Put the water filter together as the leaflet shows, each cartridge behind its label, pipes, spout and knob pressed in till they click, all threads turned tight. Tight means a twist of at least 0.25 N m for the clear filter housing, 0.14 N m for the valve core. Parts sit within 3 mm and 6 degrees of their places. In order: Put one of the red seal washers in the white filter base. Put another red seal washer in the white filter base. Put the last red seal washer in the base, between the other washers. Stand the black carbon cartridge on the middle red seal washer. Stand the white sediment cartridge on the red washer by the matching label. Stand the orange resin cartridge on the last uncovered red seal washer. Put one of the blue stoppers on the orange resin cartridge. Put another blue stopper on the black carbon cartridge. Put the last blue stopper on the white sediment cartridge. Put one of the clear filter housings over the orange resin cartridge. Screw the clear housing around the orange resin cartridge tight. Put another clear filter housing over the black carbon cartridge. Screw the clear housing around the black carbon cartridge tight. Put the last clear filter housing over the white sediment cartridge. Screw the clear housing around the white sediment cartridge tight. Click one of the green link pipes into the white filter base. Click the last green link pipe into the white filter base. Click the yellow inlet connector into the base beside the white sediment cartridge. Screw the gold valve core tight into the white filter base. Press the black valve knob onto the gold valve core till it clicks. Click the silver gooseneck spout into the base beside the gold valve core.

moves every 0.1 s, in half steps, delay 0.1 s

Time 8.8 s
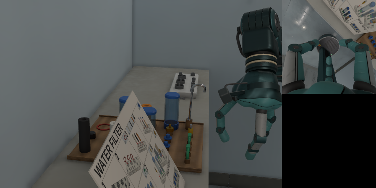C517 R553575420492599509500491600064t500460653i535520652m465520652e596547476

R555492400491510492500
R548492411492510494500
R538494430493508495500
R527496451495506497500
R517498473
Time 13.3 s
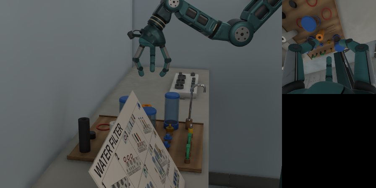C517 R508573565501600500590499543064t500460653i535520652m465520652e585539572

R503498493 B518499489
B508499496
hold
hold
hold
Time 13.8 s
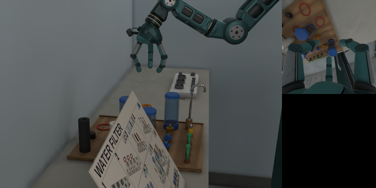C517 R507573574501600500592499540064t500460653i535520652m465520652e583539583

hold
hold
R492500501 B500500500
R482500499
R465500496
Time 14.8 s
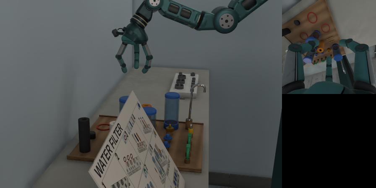C517 R492573573502600501592498540064t500460653i535520652m465520652e573529582

R479500498
R490498500
hold
hold
R500500500500498500500
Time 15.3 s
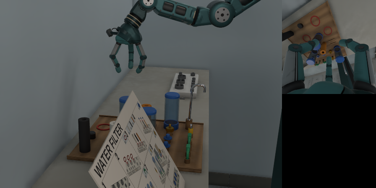C517 R488573573501600500592499540064t500460653i535520652m465520652e569524582

hold
hold
R500500500
R500506500e500508500
R500516500e500518500
R500528502e502530500
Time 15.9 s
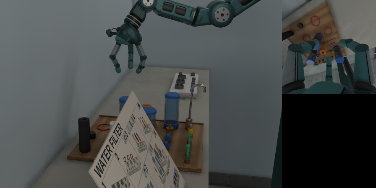C517 R488573573501600501591499541064t500460653i535520652m465520652e569524582

R500538500e502540500
R500550500e502546500
R500556500e502548500
R500554500e502546500
R500546500e502544500
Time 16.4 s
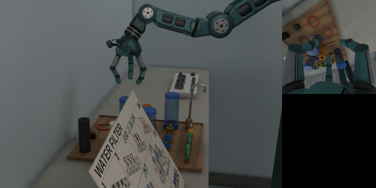C517 R488585573501600501591499541064t500460653i535520652m465520652e569535582

R500542500e502544500
R500542500e502546500
R502546500e502546500
R500542500e502544500
R500542500e500544500
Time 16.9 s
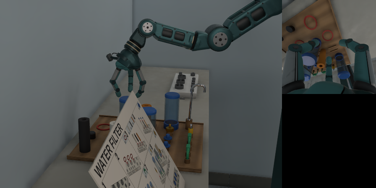C517 R488597573501600501591499541064t500460653i535520652m465520652e569547582

R500544502e500546500
R500546502e502546500
R500542500e502546500
R500544500e502546500
R500544500e500546500
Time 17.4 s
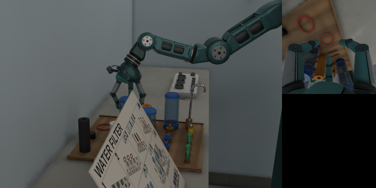C517 R488609573501600501591499541064t500460653i535520652m465520652e569559582

R500538500e500544500
R500524500e500536500
R500512500
hold
hold
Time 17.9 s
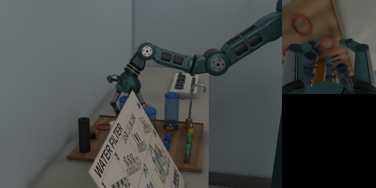C517 R488618573501600500591499541064t500460653i535520652m465520652e569569582

hold
hold
R502508498
R501514496
R501522496
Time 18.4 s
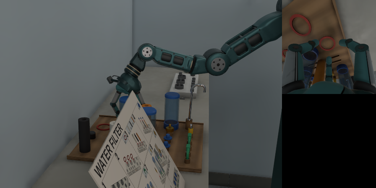C517 R488619573501600500591499541064t500460653i535520652m465520652e569569582

R502524498
R502526500
R500522500t500504499i498499500m502499500
R500518500t500506499i496498500m504498500
R500510500
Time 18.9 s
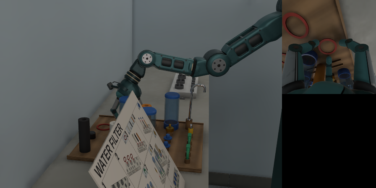C517 R488625572501600501591499541061t500462652i534520652m466520652e569569582

Rt500504500i496498500m504498500
Rt500504500i496498500m504498500
Rt500499500i496498500m504498500
Ri496498500m499500500
Ri496498500
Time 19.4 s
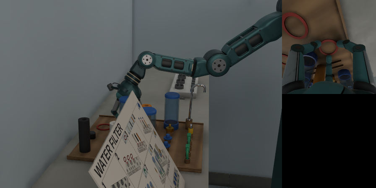C517 R488625572501600500591499541051t500466652i528516652m470517652e569570582

Ri496498500
Ri496498500
Rt500502500i497498499m504498499
Rt500506499i494497498m508495498
hold
Rt500506499i494497498m507496499
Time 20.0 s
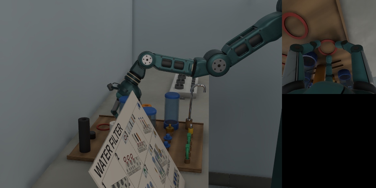C517 R488625572501600501591499541047t500465652i524514652m471517652e569570582

Rt500504499i494497498m506496498
Rt500504499i493496498m507496498
R500502500500502500500t500505498i492496497m508495497
R502490502t500506498i491495496m509495497
R506478509500502500500t500507498i490494496m510494496
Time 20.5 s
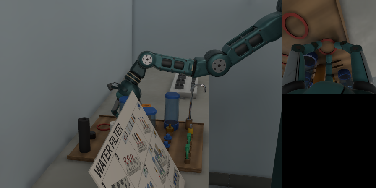C517 R488625572501600500591499540041t500469651i522513652m474515652e570570582

R516472534500508500500t500508498i489494495m511493496
R527472560500514500500
R540474586500520500500
R549478603500524500500
R555482612500526500500
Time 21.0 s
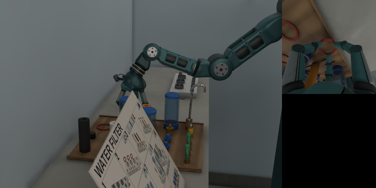C517 R493618584500600500595500531041t500469652i522513652m474515652e574575587

R555484616500528498500
R555486616500528498500
R555490616500528500500
R555492616502528500500
R555490616502528498500
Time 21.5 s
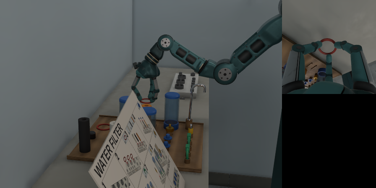C517 R508614615500600499600500506041t500469652i522513652m474515652e584583599

R555490616500528498500
R553490616500528500500
R555492616502528500500
R555490616502528500500
R555490616500528498500
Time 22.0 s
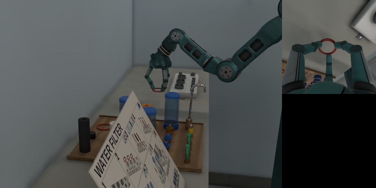C517 R523612646500600500598500480041t500469652i522513652m474515652e591584612

R555488616500528498500
R553488616502528500500
R556490618502528500500
R556490618502528500500
R555492616502528500500
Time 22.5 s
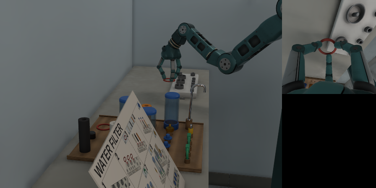C517 R538609677501600499589499455041t500469652i522513652m474515652e595578627

R555494614500526500500
R555496614500526500500
R552500607502526500500
R545504594502524500500
R532510567502516500500
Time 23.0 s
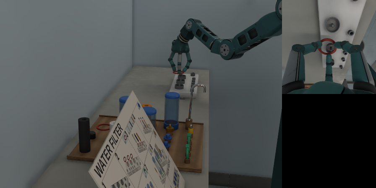C517 R553608708501600498576498435041t500469652i522513652m474515652e600566643

R520516543502510500500
R510516521
R501510506
R498504500
hold
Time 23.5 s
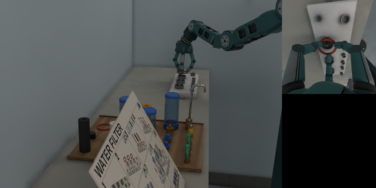C517 R558611719501600499570498428041t500469652i522513652m474515652e601559649

hold
hold
R500506500
R500514500500502502500
R500520500
R500520500
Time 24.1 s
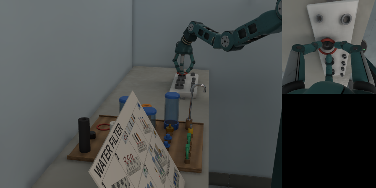C517 R558613719500600499569499428041t500469652i522513652m474515652e601560649

R500518500
R500516498
R500510500
R500504500
hold
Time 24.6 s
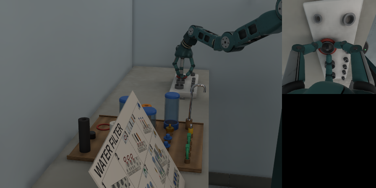C517 R557617719500600499569499428041t500469652i522513652m474515652e602561649

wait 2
Rt500507498i491495496m510494496
Rt500502499i498499498m504498498
Rt500496500i507504500m497502500
Rt500494501i510506501m494504501
R500502500t500493501i510506501m493504501
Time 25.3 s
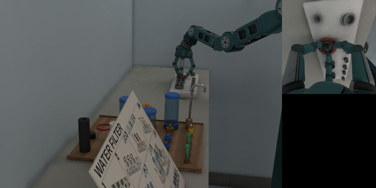C517 R558617719500600499569499428045t500467652i525514651m473516651e602561649

Rt500496501i506503501
Rt500499500m498501500
hold
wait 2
R500486500
R497472496500498500500t500499500
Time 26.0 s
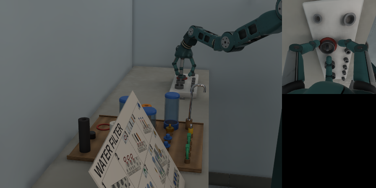C517 R558617719500600499569499428058t500463652i533519652m467519652e602561649

R492452487500496500500
R481438475500494500500
R471418463500492500500
R466408455500490498500
R466406455500490498500
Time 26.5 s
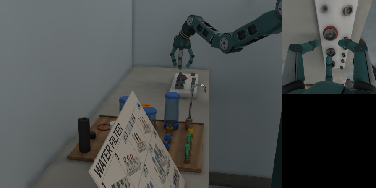C517 R553601713500600500573500431059t500462652i533519652m467519652e600562647

R468416459500492498500
R476436466498494500500
R481454475
R489474486
R495488495
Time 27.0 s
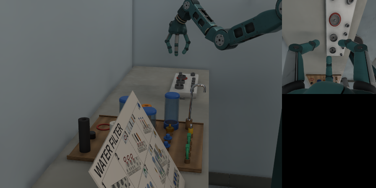C517 R546583703500600500576500436059t500462652i533519652m467519652e594558645

R498496498
hold
hold
hold
B498500504
B491500515
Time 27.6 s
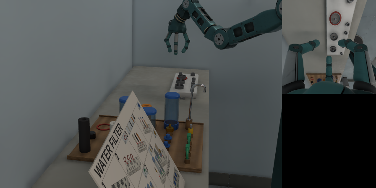C517 R546582703500600499576499435059t500462652i533519652m467519652e593557645

B481499530
R499496492 B472499546
R498494488502498500500 B464498557
R499496492 B459498566
B456497571
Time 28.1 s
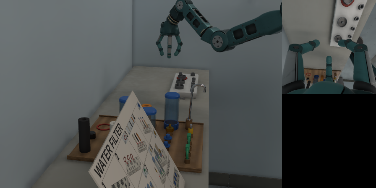C517 R532583679500600499584499446059t500462652i533519652m467519652e587557628

B456497572
B457497568
B461498560
B468498551
B476499539
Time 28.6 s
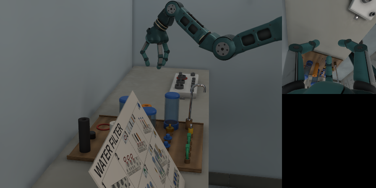C517 R516582626501600500595499469059t500462652i533519652m467519652e581557590

B486499523
R500504508 B496500510
R499504510 B506500512
B515500526
R496502501 B523501545
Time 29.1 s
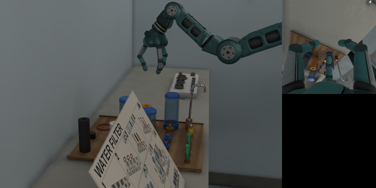C517 R513582609500600500597500478059t500462652i533519652m467519652e580557579

R495502496 B530501559
B535502567
R496502498 B537502571
B536502571
B534502565
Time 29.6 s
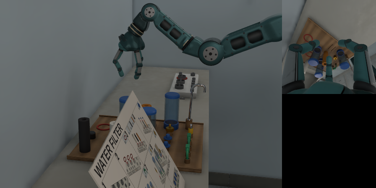C517 R487583587501600500600499498059t500462652i533519652m467519652e560557571

B529502555
B521501541
R503498500 B512501523
R506496502
R506496505
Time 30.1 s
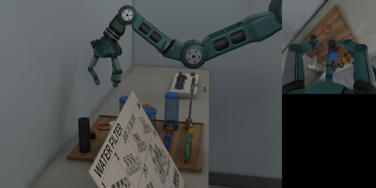C517 R469583563501600500599499516059t500462652i533519652m467519652e544557562

hold
hold
hold
hold
hold
